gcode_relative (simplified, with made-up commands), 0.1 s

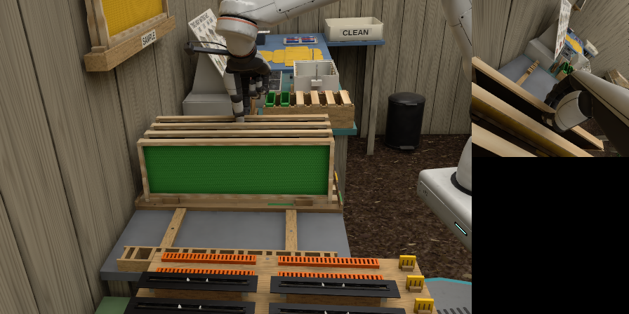R 626 -216 160, -1 -1 -100, -18 -98 1, 12, tips 21 48 176, 33 82 178, 9 82 178, -15 61 80, -31 60 72. Base. Camera 703 847 537, -5 -91 -42, -100 8 -5

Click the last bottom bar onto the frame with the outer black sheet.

G91 G1 X-0.1 Y0.1 Z-0.8 A0.0 B0.0 C0.0 S0.0
